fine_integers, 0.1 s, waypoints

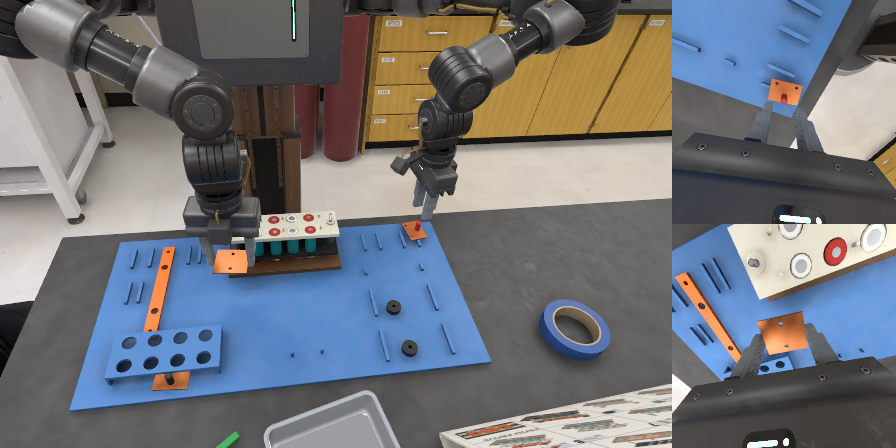R 493 -66 104, 1 0 -100, 12 99 0, 57. L 376 320 83, 0 0 -100, -99 -14 0, 31. Base. Camera 1005 12 662, -71 14 -69, 15 99 5
49270,-6636,10445,1938,31284,-40,5731,37585,32029,8314,-23711,20579,-36,3118,0,0,0

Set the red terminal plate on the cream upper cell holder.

45668,-2665,12430,1761,31317,28,4768,37563,31988,8376,-23709,20577,-43,3118,-2,-1,0
